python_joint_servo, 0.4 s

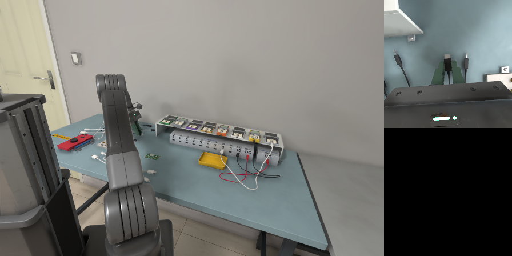R joints -107 63 40 -16 93 135, -10 656 34, 35 -18 -92, -44 -90 0, 15. Torso joints 339. Base. Camera 144 -355 505, 15 91 -40, 99 -14 5
arm.servo_j([-1.868, 1.108, 0.698, -0.287, 1.616, 2.356])
arm.gripper.move(0.015)
torso.move(0.339)
base.move(0.000, 0.000, 0.000)

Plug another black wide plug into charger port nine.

arm.servo_j([-1.822, 0.925, 0.893, -0.339, 1.545, 2.169])
arm.gripper.move(0.000)
